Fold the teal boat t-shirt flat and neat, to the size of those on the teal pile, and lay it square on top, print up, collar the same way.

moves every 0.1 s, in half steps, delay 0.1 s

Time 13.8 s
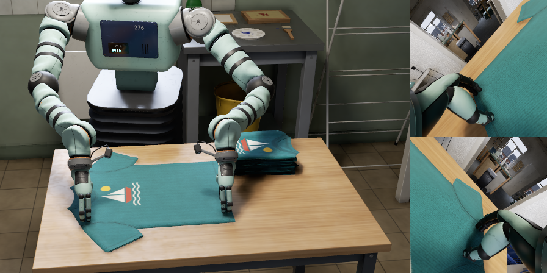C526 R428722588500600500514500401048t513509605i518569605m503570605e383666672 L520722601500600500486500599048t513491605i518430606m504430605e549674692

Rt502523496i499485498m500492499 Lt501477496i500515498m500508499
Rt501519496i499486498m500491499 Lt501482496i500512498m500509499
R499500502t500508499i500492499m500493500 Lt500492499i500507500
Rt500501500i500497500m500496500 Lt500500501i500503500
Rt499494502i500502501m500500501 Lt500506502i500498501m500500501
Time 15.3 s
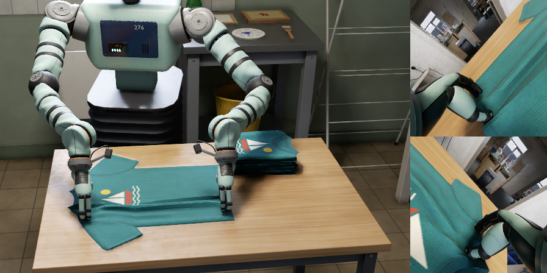C526 R428722588500600500514500401033t513517604i518563605m504563605e384666672 L520722602500600500486500599034t513484605i517437605m504436605e549674692

Rt503529489i499481494m500489497 Lt503473490i500518495m500511498
Rt502518493i500487496 Lt501487496i500510497
Rt500505499i500494499m500496500 Lt500500502i500503500m500502501
Rt500500501i500497500m500499501 Lt499503502i499501500
Rt500497502i500498501 Lt499504502i500501500m500500501
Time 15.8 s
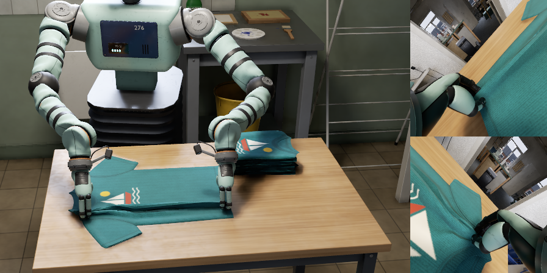C526 R428723588500600500514500401003t514537600i517551603m504553603e384666672 L520722601500600500486500599002t514463600i518449603m504447603e549674692

Rt499496502i500499500m500501501 Lt499505502i500500501m500500501
R498498503t499492503i500503501m500503501 Lt499509503i500497501m500498501
Rt499488503i500506501m500504501 Lt499512503i500494502m500496502
Rt499488502i500507501m500504501 Lt499512502i500493501
Rt499489501i500506501m500504501 Lt499510501i500493501m500495501
Rt500491501i501505501m500503501 Lt500508501i500494501m500496501
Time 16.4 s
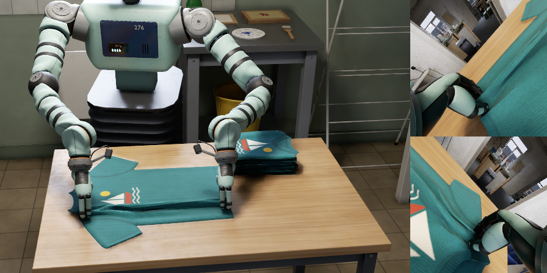C526 R428722588500600500514500401017t513526604i517555604m504556604e384666672 L520722602500600500486500599016t513474604i518446605m504445605e549674692

Rt500493501 Lt500507501i500495501m500496501
Rt500498501m500501501 Lt500502501i500497501m500498501
Rt500503500i499500500 Lt500495500i500502500m500501500
Rt501514497i499493498m500496499 Lt501484497i500508498m500504499
Rt502524492i499486496m500493497 Lt502476492i500514495m500507497
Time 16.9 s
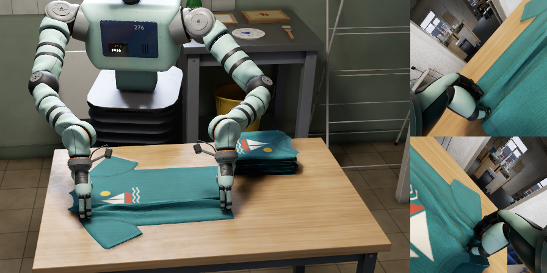C526 R428722588500600500514500401026t513520605i518558605m504558605e384666672 L520722602500600500486500599025t513480605i518442605m504442605e549674692

Rt503526490i500484495m500491497 Lt502477491i500515495m500508497
Rt503525488i500483494m500491497 Lt502482492i499512496m500507498
Rt502517492i500487495 Lt502488495i499508498
Rt502516493 Lm500504500
Rt501512495i498489496m500496499 Lt501490496
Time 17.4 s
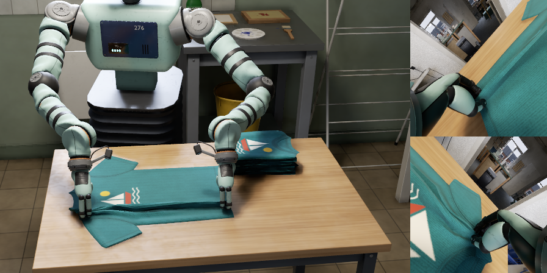C526 R428723588500600500514500401001t514536601i519550603m503550603e383666672 L520722601500600500486500599002t513464601i517451603m504449603e549674692

Li500508498
Rt500511495i499489496m500495499 Lt501490496m500504499
Rt502517492i500485495m501493498 Lt502483492i500513495m500507498
Rt502519491i500484494 Lt502481491i499514494
Rt503526485i499479490m501490496 Lt504473485i499519491m501510496
Rt503528483i498478489m500489495 Lt504472483i499520490
Lt505471483i500521490m501510496
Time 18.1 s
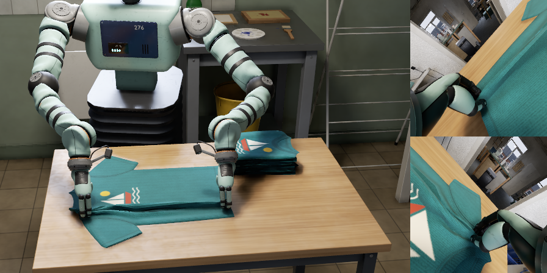C526 R428722588500600500514500401001t514536602i518550604m504549604e383666672 L520722602500600500486500599000t513464602i517451604m504452604e549674692

Ri499477489 Lt504471482m500510495
Rt504528483 Lt504471482i499522489m500511495
Ri499476488m501489494 Lt504470482i499523489
Rt504529482m501488494
Lt504470481i499523488m500512494
Lt504469481
Li499524488
hold
R499494502 L499496502
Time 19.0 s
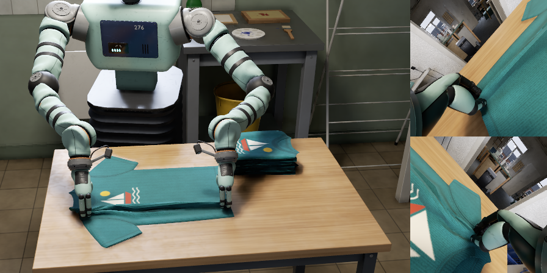C526 R428722588500600500514500401000t515536602i518550605m504549604e384666672 L520722602500600500486500599000t514465603i517452605m503453604e549674692

R499488502500498500500 L499488502
R499480502 L498480499t504468480i498524487m501512494
R496474502 L497476501
R496472502 L498472503
R498472503 L499470502t504468480
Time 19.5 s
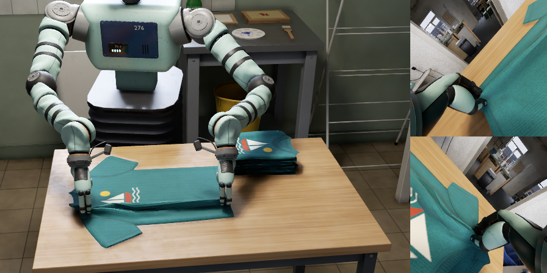C526 R428719587500600500514500401000t515536602i518550605m504549604e382665672 L520719601500600500486500599000t514465603i518452605m504453604e550673692

R499470502 L498470499500498500500
R497470501 L498470499
R497468501 L499468497
R497466501 L496464495498502499500
R494462499497500501500 L494460494
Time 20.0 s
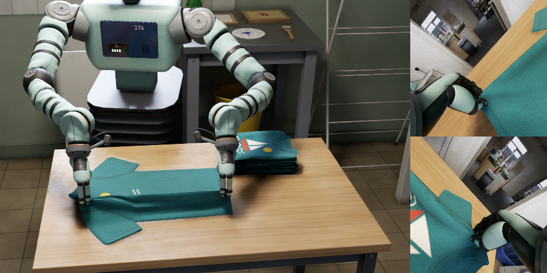C526 R428711587500600500514500401000t515536602i518550605m504549604e380663671 L520711600500600500486500599000t514465603i518452605m504453604e551670691

R493458500496502500500 L494458494496502500500
R491454499494502499500 L493454491494502499500
R489452498493502500500 L491452488494502499500
R488450497494504499500 L489450487493502500500
R489450496492504498500i498475487 L490448485491504499500
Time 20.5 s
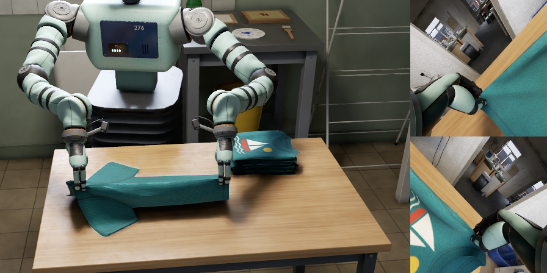C526 R426699586500600495513495401000t515536602i518550605m505549604e377660670 L519699597500600495488505599000t514465603i518452605m504453604e551666688

R489450496491504499500 L490448485492504498500
R486448496491504499500 L489448484491504499500
R486446496491504499500 L487448483491504499500
R489448496491502499500 L489448484491504499500
R487450495494502499500t504529482e491476495 L489448484491502499500
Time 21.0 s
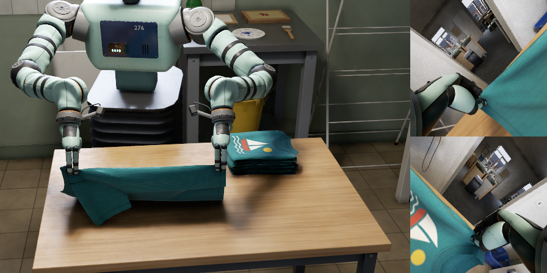C526 R423685583501599486509486401000t514537602i517550605m505549604e373656669 L516686591501599487491513599000t514465603i518452605m504453604e550661685

R489452496494504499500e494474494 L489450484494502499500
R489452496493504500500 L489452487494504499500
R489454496495504501500 L491454488493504500500
R490454497496502500500 L492454486493502500500
R490454497494502499500 L490454485494502499500
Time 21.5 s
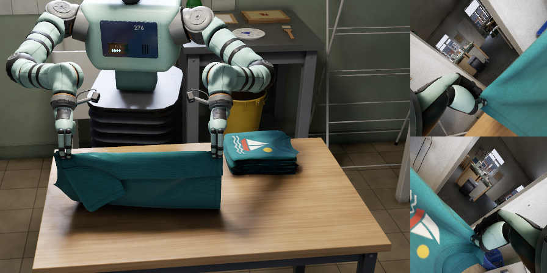C526 R421673581500598481506481402000t514537602i517550605m505549605e370650668 L514673586501598481494519598000t514465603i518452605m504453604e548656681

R489454496494504499500m500487494 L489454487496502500500
R490456494496504500500 L489454487496502500500
R490456494496502500500 L489454487494504499500
R490454497495502501500 L490454485493504500500
R489456496495502501500 L490454485493502500500
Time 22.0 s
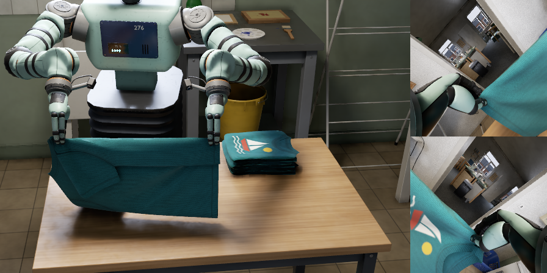C526 R418661578501597476503476403000t514537602i517550605m506549605e370645667 L511661581501597476497524597000t514465603i518452605m504453604e544651676

R490456494496502500500 L490454485496502500500
R490454494494504499500 L489456487496502500500
R490456494494504499500 L489456487494502499500
R490456494496502500500 L490456485494502499500
R490456494496502500500 L490454485496504500500
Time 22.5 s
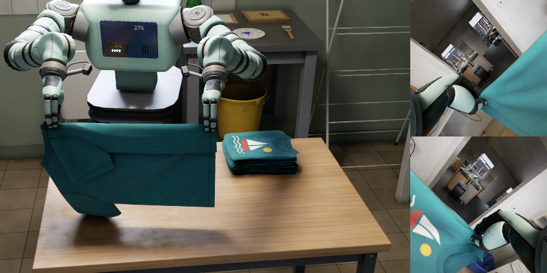C526 R416649576500596472501472404000t514537602i517550605m506549605e371639666 L509650576500596472499528596000t514464603i518452605m504453604e540645672

R490456494495504501500 L490456485496504500500
R490458494495504501500 L488456486495502501500
R491456495496502500500 L488456486495502501500
R490458494496502500500 L490456485496502500500
R490458494496502500500t504529482 L490456485496502500500
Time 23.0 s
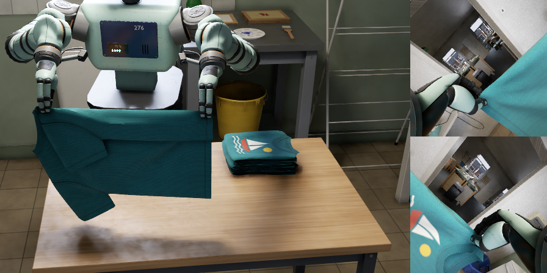C526 R413638573499595468498468405000t514537602i517550605m506549605e373633665 L506638571499595468502532595000t515464603i518452605m504453604e534639668

R490458494496502500500 L489458484494502499500
R492468498 L492468490
hold
R498496503
hold
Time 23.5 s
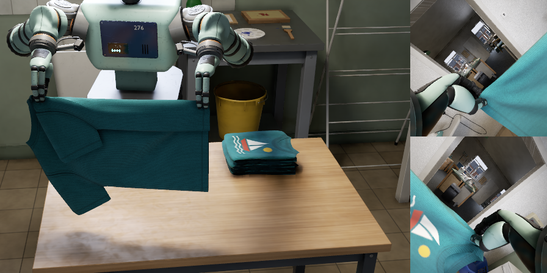C526 R412631571499594466497466406000t514537602i517550605m506549605e375628665 L505631568499594466503534594000t515464603i518452605m504453604e529633666

hold
hold
hold
hold
hold
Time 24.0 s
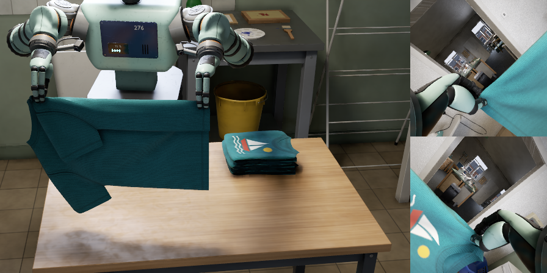C526 R412631571499594466497466406000t514537602i517550605m506549605e375628665 L505631567499594466503534594000t515464603i518452605m504453604e529633666

hold
hold
L498496503500502500500
hold
hold
hold
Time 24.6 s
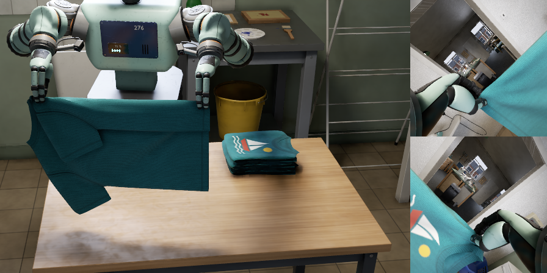C526 R412631571499594466497466406000t514537602i517550605m506549605e375628665 L505631567499594466504534594000t515464603i518452605m504453604e529633666

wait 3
R498502487495502501500 L498502487495500501500
R497506470490502501500 L497506470490500501500
R498510468488500500500 L499508467488500500500
R496510475488500500500 L498510473488500500500
R495510481491500499500 L498510480489498498500
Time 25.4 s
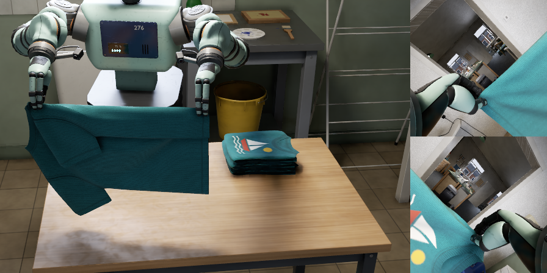C526 R411634564498592460497460409000t514537602i517550605m506550606e378628665 L504633561498592460504540591000t515464603i518451605m504453604e526633665

R497510486491500499500 L498508487491498499500
R499510495493500500500 L497508493
R500512500 L498512499497500501500
R500514504 L499512506
R498514511 L500512512i498525486
